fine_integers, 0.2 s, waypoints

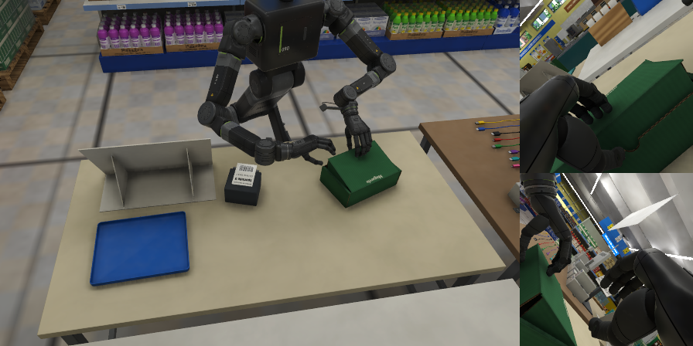R 530 -165 964, 47 64 -61, 1 68 73, 40, tips 14 19 124, 21 74 125, 4 74 125, -12 75 121, -27 77 109. L 506 11 890, 40 -12 -91, -87 25 -42, 47, tips 15 -16 124, 21 -78 125, 4 -78 125, -13 -77 122, -27 -79 110. Base. Camera 1231 -879 1843, -60 38 -71, 52 86 2
53018,-16458,96371,2799,24647,10707,4015,1435,1896,12395,2054,7416,12491,371,7407,12538,-1222,7506,12145,-2741,7678,10936,50576,1089,89048,-17125,22649,-5039,4720,1453,-1605,12396,2132,-7804,12498,403,-7846,12485,-1256,-7687,12175,-2724,-7864,10959,0,0,0

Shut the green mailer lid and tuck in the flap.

53020,-16461,96366,2796,24656,10696,4009,1379,1939,12474,2059,7436,12495,374,7414,12534,-1219,7512,12141,-2746,7695,10935,50367,1089,88674,-17377,23050,-4310,4976,1467,-1514,12473,2032,-8004,12598,405,-8013,12589,-1253,-7874,12165,-2724,-8041,10944,-8,5,2
